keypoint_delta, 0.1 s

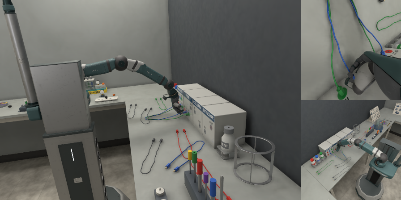R 187 553 1376, 55 69 -48, -11 62 77, 0, tips 18 37 106, 19 53 108, 7 44 66. Base. Camera 588, -2 30 95, 100 8 0

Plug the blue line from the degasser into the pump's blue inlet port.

R503498500500497498499502505t500505498i501496498m500500501 B500500500
